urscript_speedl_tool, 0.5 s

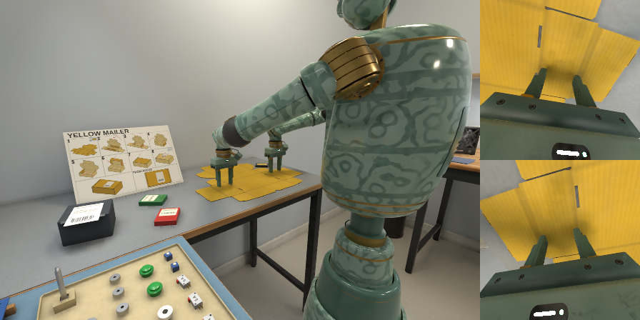R 181 344 1121, 1 100 0, -80 1 -61, 50. L -71 345 930, 1 100 0, -80 1 -60, 50. Base. Camera 374, 0 25 97, 100 1 0

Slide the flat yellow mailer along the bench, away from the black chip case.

speedl(in_tool([0.002, 0.001, 0.041, 0.00, 0.00, 0.00]), a=5) # right
rq_move(139) # right
speedl(in_tool([0.000, 0.000, 0.044, 0.00, 0.00, 0.00]), a=5) # left
rq_move(139) # left
set_base([0.000, 0.000, 0.000])
